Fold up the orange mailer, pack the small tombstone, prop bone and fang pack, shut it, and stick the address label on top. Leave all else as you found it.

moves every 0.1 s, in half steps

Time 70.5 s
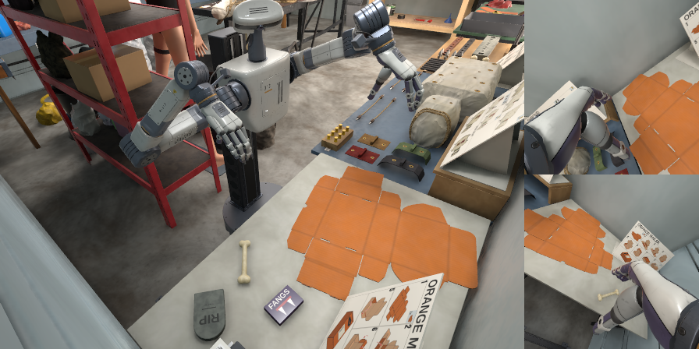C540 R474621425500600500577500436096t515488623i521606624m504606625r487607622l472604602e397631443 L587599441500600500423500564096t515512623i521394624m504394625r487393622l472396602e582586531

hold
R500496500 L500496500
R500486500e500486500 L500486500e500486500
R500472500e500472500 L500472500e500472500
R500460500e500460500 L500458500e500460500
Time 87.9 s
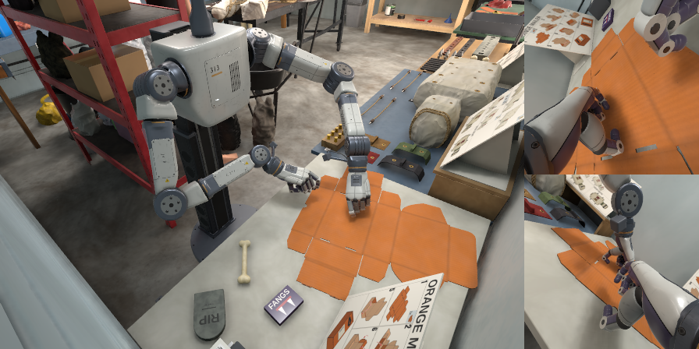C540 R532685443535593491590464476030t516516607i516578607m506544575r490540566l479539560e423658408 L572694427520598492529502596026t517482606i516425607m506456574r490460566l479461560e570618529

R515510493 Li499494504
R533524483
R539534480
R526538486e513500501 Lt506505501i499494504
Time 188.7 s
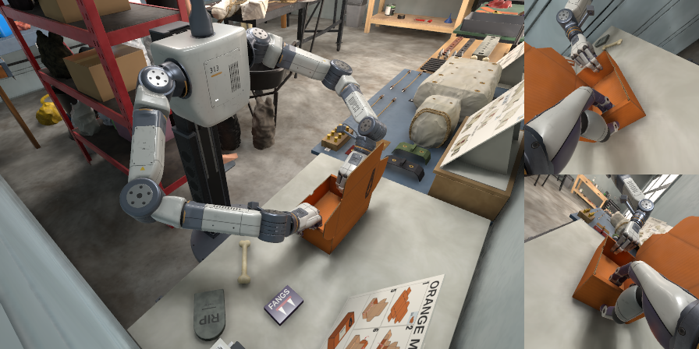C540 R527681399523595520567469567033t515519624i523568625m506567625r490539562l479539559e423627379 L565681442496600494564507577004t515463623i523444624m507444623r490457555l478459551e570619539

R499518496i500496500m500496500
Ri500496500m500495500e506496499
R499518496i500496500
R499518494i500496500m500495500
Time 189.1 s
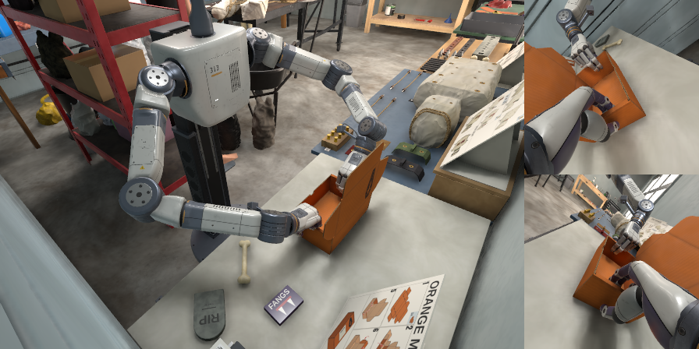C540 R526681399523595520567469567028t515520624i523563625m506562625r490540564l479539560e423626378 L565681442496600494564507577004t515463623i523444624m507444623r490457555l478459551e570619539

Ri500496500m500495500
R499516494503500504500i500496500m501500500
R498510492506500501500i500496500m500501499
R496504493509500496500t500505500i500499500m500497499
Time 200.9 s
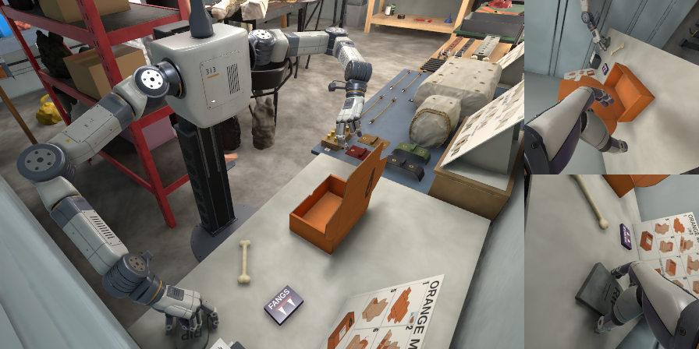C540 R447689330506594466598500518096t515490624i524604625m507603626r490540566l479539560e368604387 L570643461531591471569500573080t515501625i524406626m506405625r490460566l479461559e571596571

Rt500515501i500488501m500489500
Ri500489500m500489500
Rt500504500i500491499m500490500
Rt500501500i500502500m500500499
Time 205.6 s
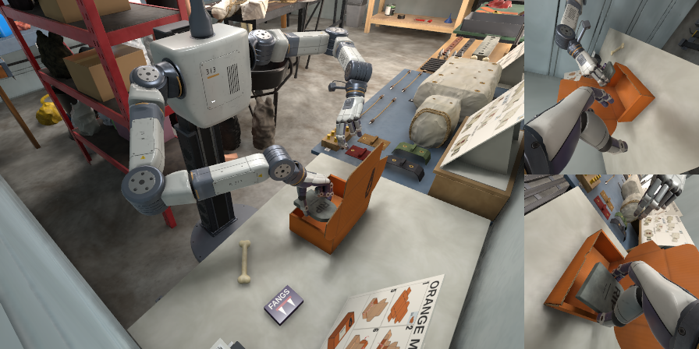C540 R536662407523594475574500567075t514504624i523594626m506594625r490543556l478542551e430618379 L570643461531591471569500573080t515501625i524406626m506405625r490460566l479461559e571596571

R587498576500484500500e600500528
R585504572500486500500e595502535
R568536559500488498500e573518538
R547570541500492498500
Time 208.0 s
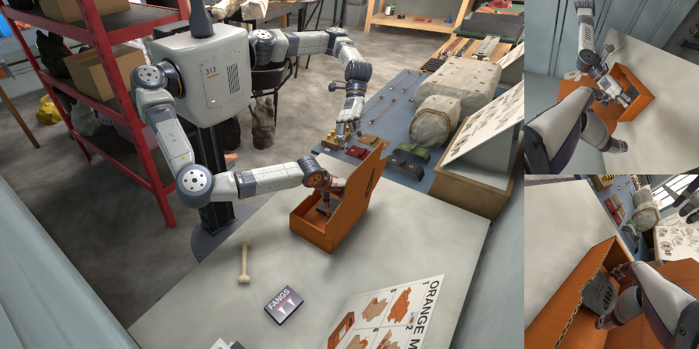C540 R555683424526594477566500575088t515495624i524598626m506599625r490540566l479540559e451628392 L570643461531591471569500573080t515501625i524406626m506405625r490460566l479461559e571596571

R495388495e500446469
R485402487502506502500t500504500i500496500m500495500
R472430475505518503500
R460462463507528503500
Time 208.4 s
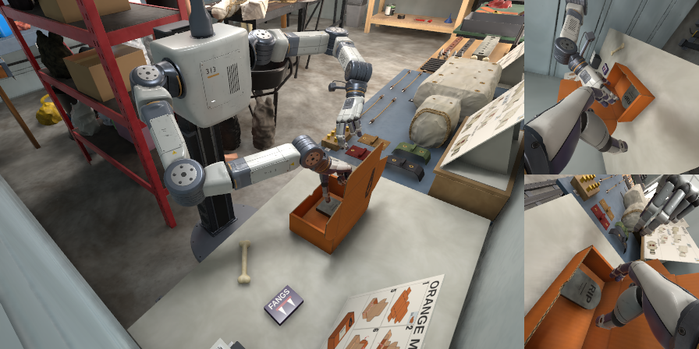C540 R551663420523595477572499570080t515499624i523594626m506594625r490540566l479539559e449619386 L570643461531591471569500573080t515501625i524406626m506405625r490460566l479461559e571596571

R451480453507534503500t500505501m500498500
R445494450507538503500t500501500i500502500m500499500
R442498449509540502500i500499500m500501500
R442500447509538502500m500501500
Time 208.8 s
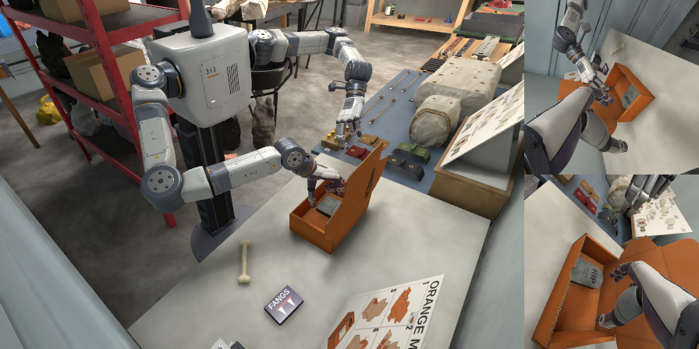C540 R540662410516596477587497549078t515501625i523594626m506594625r490540566l479539559e437619381 L570643461531591471569500573080t515501625i524406626m506405625r490460566l479461559e571596571

R444500446507538505500t500499500i500499500
R444500446507538505500
R442502447507538503500
R441500445509538502500
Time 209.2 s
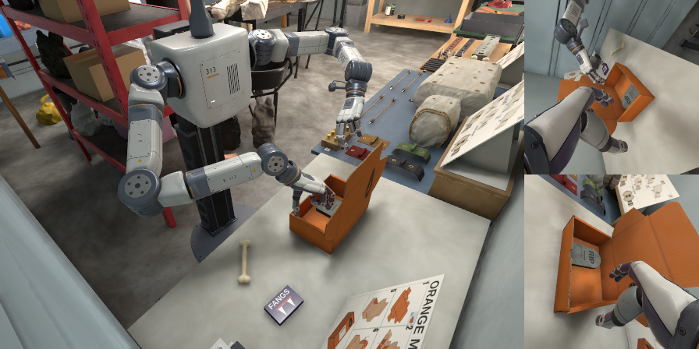C540 R530662400509597479596497527079t515500625i523594626m506594625r490540566l479539559e424620379 L570643461531591471569500573080t515501625i524406626m506405625r490460566l479461559e571596571

R442500447509538502500e441492492
R445500444507538503500
R447502444507538505500
R453502440507540505500
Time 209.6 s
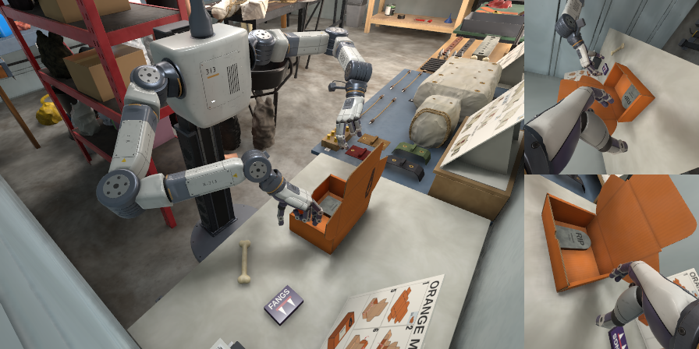C540 R517662388501599484600498497079t515500625i523594626m506594625r490540566l479539559e413619377 L570643461531591471569500573080t515501625i524406626m506405625r490460566l479461559e571596571

R458500437509540502500
R464502436508538500500
R467504431506538501500
R473504428506538499500
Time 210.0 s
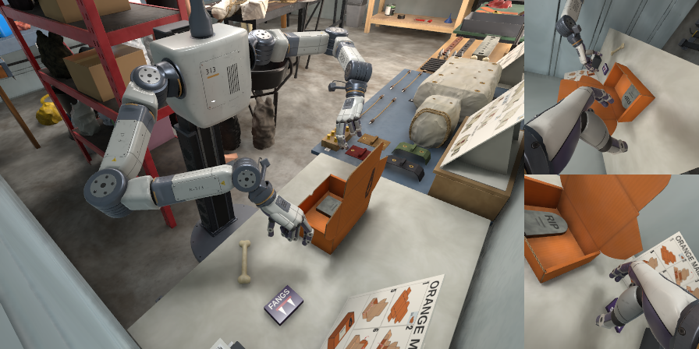C540 R510662375497599489595500470079t515500625i523594626m506594625r490540566l479539559e406618377 L570643461531591471569500573080t515501625i524406626m506405625r490460566l479461559e571596571

R479504427507538496500
R482504424507538494500
R488504421505538497500e498496498
R491504420505538497500e505494497
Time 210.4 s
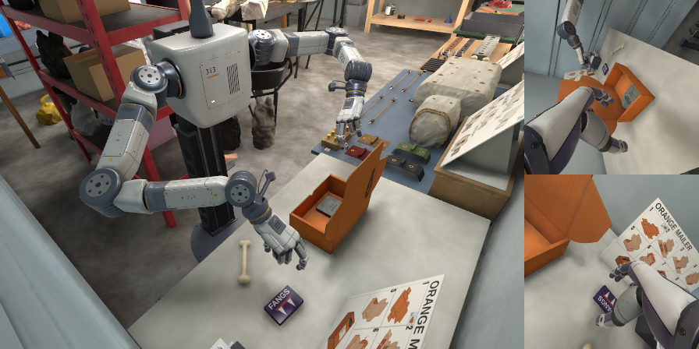C540 R507663362498600495586499449079t515500625i523594626m506594625r490540566l479539559e404618378 L570643461531591471569500573080t515501625i524406626m506405625r490460566l479461559e571596571

R494506422505540497500
R491516428505538497500
R493530436505532497500
R494556452504522497500
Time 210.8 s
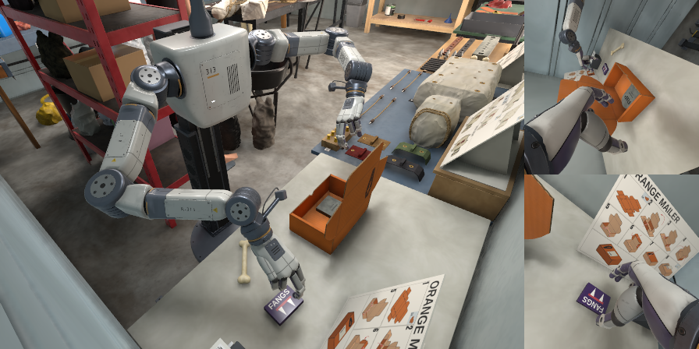C540 R506666347499600499570500429079t515500625i523594626m506594625r490540566l479539559e406619378 L570643461531591471569500573080t515501625i524406626m506405625r490460566l479461559e571596571

R499586474502512498500
R498582492 L500500500
R500548500
R500512500
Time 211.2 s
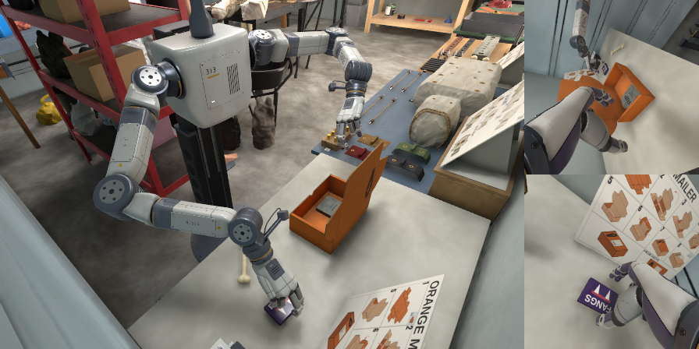C540 R506680344500600501566500425079t515500625i523594626m506594625r490540566l479539559e408624380 L570643461531591471569500573080t515501625i524406626m506405625r490460566l479461559e571596571

hold
hold
R500524500500498500500
R502546500500496500500
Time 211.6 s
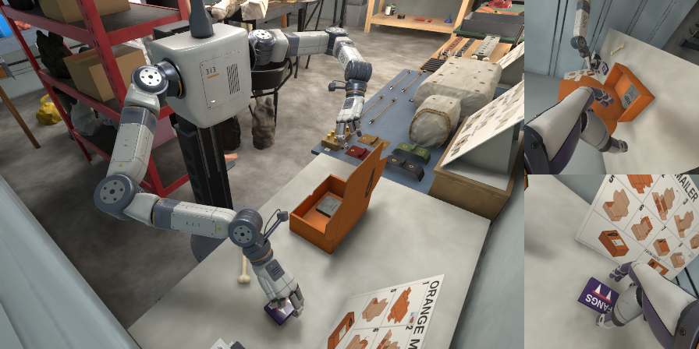C540 R506683344500600500567500426079t515500625i523594626m506594625r490540566l479539559e408625380 L570643461531591471569500573080t515501625i524406626m506405625r490460566l479461559e571596571

R502552500
R502538500
R500522500
hold
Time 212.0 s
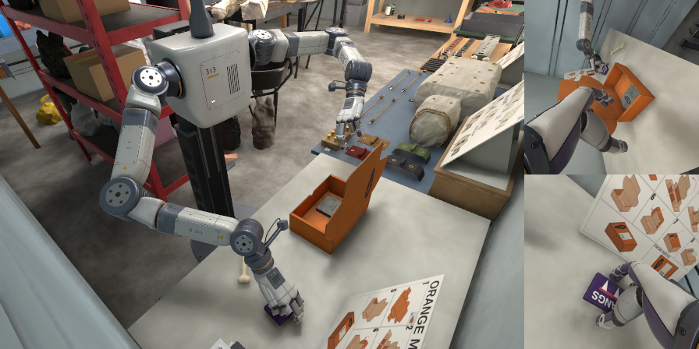C540 R506690343500600500568500427079t515500625i523594626m506594625r490540566l479539559e409628382 L570643461531591471569500573080t515501625i524406626m506405625r490460566l479461559e571596571

hold
Rt500505500i500496500m500494500
Rt500511500i500490500m500488500
Rt500511500i500490500m500488500
Rt500510500i500490500m500494500
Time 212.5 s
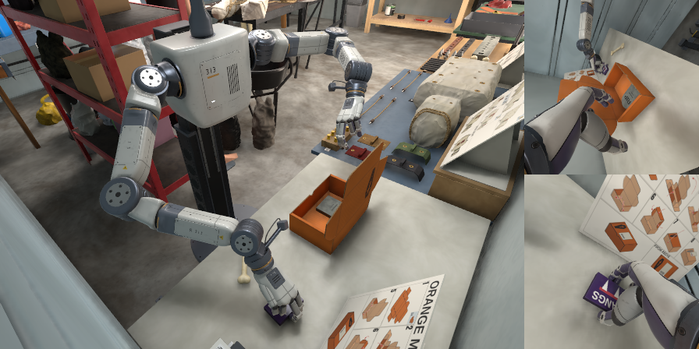C540 R506690344500600500568500426061t515509625i523585626m506584625r490540566l479539559e409628382 L570643461531591471569500573080t515501625i524406626m506405625r490460566l479461559e571596571

Rt500503500i500497500m500495500
Rt500498500i500501500m500499500
Rt501505499i500499499m500497499r500500499
Rt501513499i500495499m500495499r500500497l500500497
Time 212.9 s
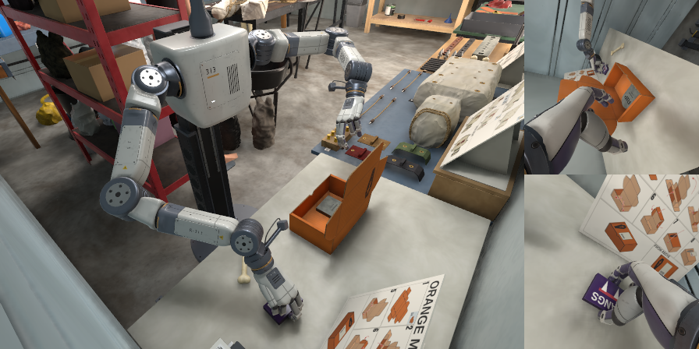C540 R506690344500600500568500426058t515509625i523583626m506582625r490540566l479539559e409628382 L570643461531591471569500573080t515501625i524406626m506405625r490460566l479461559e571596571

R500498500t501518498i500492499m500492498
R500482500r500500497
R500462500t500518498i499490499m500489498r500500497l501501498e494478489
R500450500l501501498
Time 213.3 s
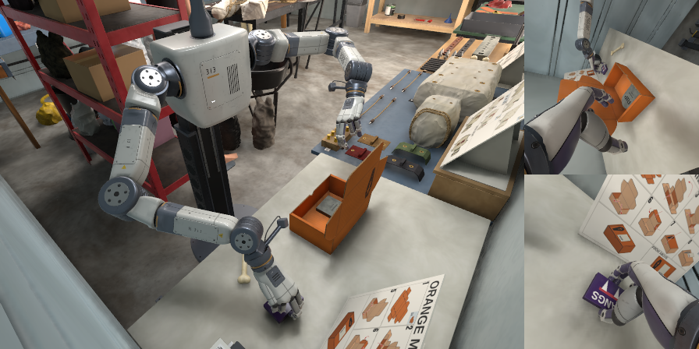C540 R506686344500600500568500426055t515512624i524582625m506582625r490540562l479540556e409626381 L570643461531591471569500573080t515501625i524406626m506405625r490460566l479461559e571596571

R500454500r500500497l500501498
R500472500t501518498l500500498
R500488500r500501497l500500498
hold
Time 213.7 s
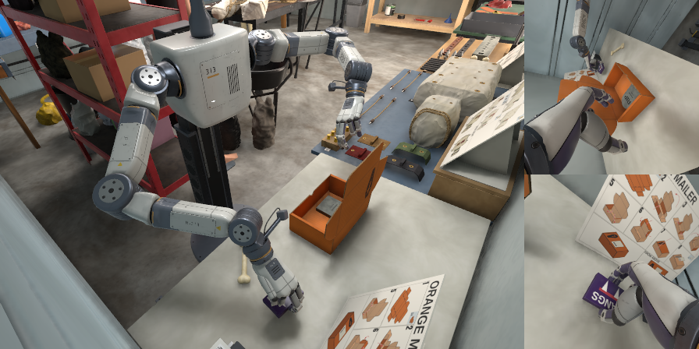C540 R506680344500600500568500427054t515512624i524581625m506581625r490541559l479540553e408623380 L570643461531591471569500573080t515501625i524406626m506405625r490460566l479461559e571596571

Rr500501498l500501498
hold
R500476500r500501498
R500432502
R502406510500494500500
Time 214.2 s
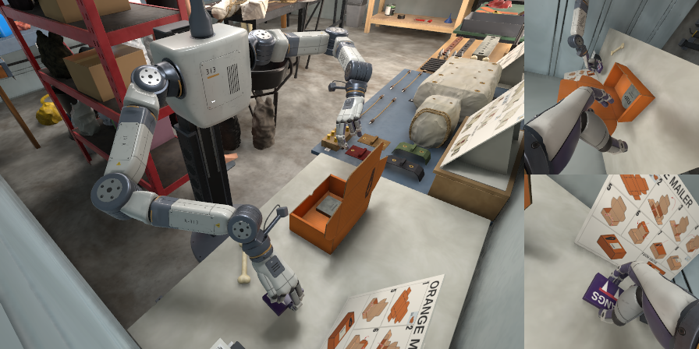C540 R506675344500600500568500426054t515512624i524581625m506581625r490542556l478541551e407622379 L570643461531591471569500573080t515501625i524406626m506405625r490460566l479461559e571596571

R503416526500486500500
R505446542500476500500
R504472550500466500500
R506490556500462500500
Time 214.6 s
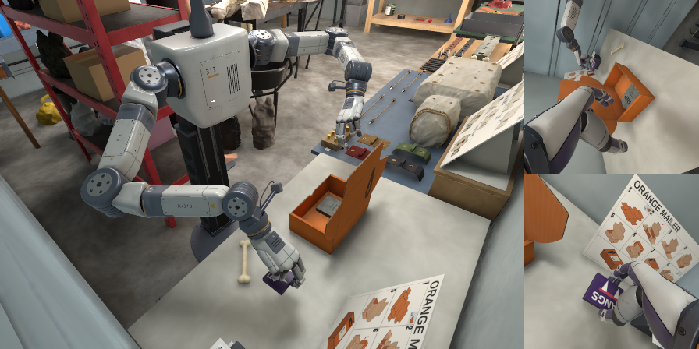C540 R507662351500600500578500437054t515512624i524581625m506581625r490542556l478541551e405617377 L570643461531591471569500573080t515501625i524406626m506405625r490460566l479461559e571596571

R505498562500460500500
R507500564500460500500
R507500564502458502500
R509500563502458502500e500494498
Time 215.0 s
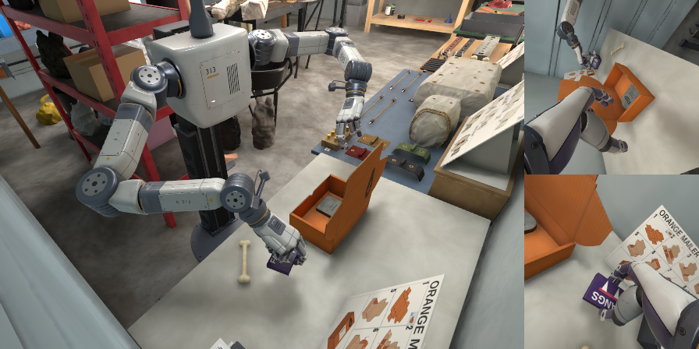C540 R508662364500600500592500462054t515512624i524581625m506581625r490542556l478541551e402617378 L570643461531591471569500573080t515501625i524406626m506405625r490460566l479461559e571596571

R513500563502460500500e504494497
R517500560500460500500
R520500557500460500500
R526498556500458500500
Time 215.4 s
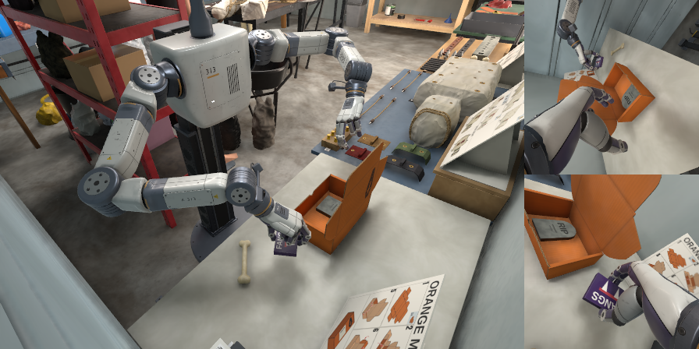C540 R510662374499600500599500486054t515512624i524581625m506581625r490542556l478541551e404616377 L570643461531591471569500573080t515501625i524406626m506405625r490460566l479461559e571596571

R529500553502460500500
R533500550502460500500
R536500548502460500500
R540500547500460500500
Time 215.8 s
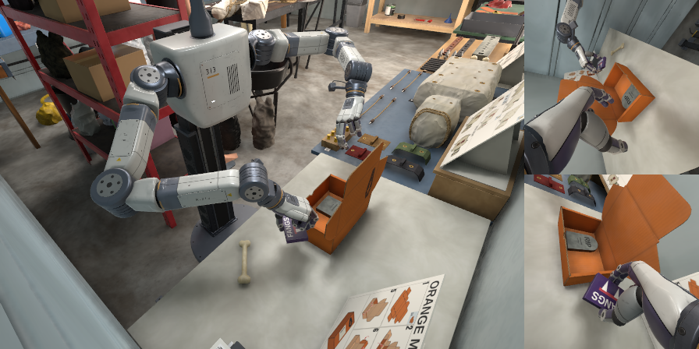C540 R517662386500600500598500517054t515512624i524581625m506581625r490542556l478541551e412618377 L570643461531591471569500573080t515501625i524406626m506405625r490460566l479461559e571596571

R544500544500460500500
R548500543500460500500
R551500540502460500500
R551500540500460500500
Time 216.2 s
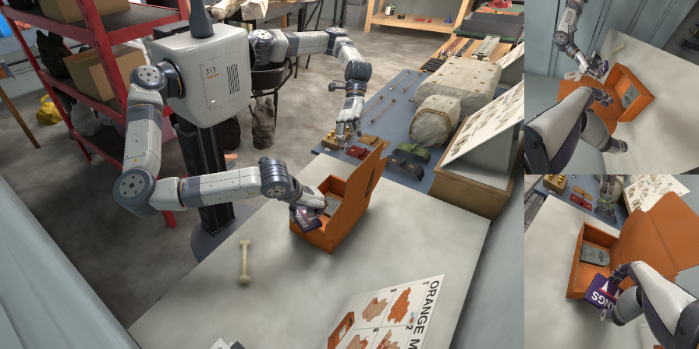C540 R526662395500600500590500544054t515512624i524581625m506581625r490542556l478541551e424619378 L570643461531591471569500573080t515501625i524406626m506405625r490460566l479461559e571596571

R551500540500458500500
R549500539500460498500
R547504537500460498500
R539526531500466500500e562502522
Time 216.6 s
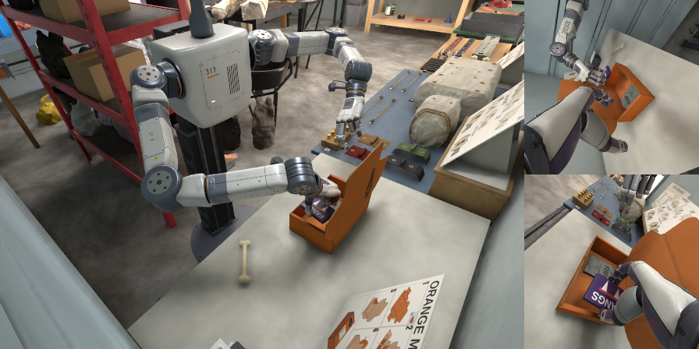C540 R536662403500600500574500567054t515512624i524581625m506581625r490542556l478541551e439620382 L570643461531591471569500573080t515501625i524406626m506405625r490460566l479461559e571596571

R529558523500478500500
R519588512500490500500
R508606507
R500598502
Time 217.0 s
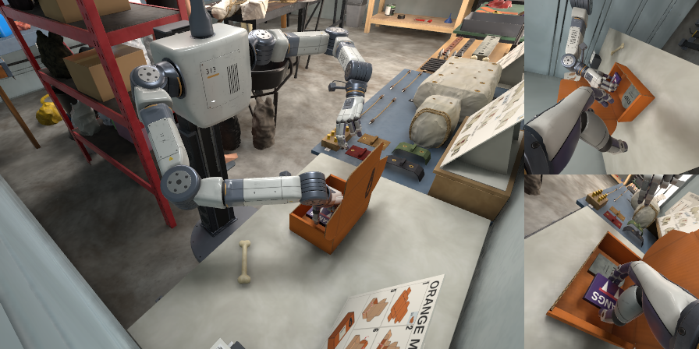C540 R540677406500600500566500575054t515512624i524581625m506581625r490542556l478541551e446625388 L570643461531591471569500573080t515501625i524406626m506405625r490460566l479461559e571596571

R498578498
R500548500t501509499i500496500m500495499
R500522500t500501500i500500501m500499500
Rt500498500i500502500m500502500
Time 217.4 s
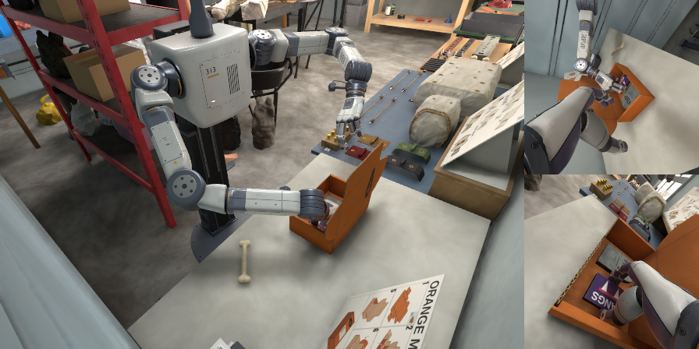C540 R540689406500600500566500575056t515511624i524582625m506581625r490542556l478541551e446630391 L570643461531591471569500573080t515501625i524406626m506405625r490460566l479461559e571596571

Rt500496500i500504500m500504500
Rt500494500i500506500m500507500r500499502l500499501
R500500500i500505500r500498506l501497503
Rt500498500m500503500r500499505l500498505
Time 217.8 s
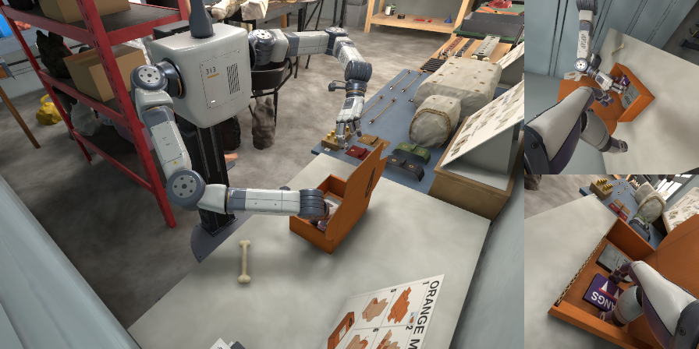C540 R540689406500600500566500575068t515505624i524588626m506588625r491541558l478540552e446630391 L570643461531591471569500573080t515501625i524406626m506405625r490460566l479461559e571596571

Rl500499503
Rr500500502l500500502
Rr500500502l501500502
hold
Rr500500502l500500502
Rr500500502l500500502
R500494500
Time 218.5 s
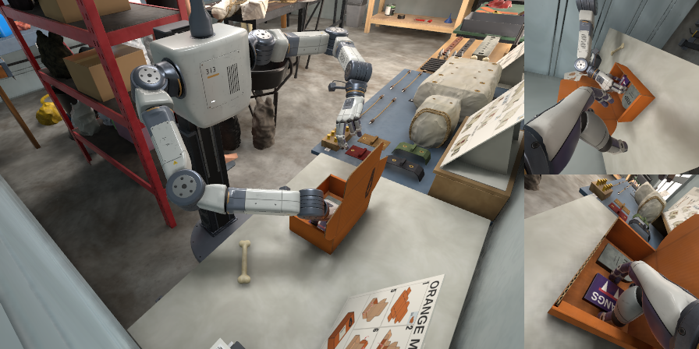C540 R540689406500600500566500575069t515505624i524589625m506588625r491540564l479539558e446630391 L570643461531591471569500573080t515501625i524406626m506405625r490460566l479461559e571596571

R500458500r500500502l500500501e499478484
R500418500l500500501
R498392498
R491396498t500506500i500494500m500494500 L503500504
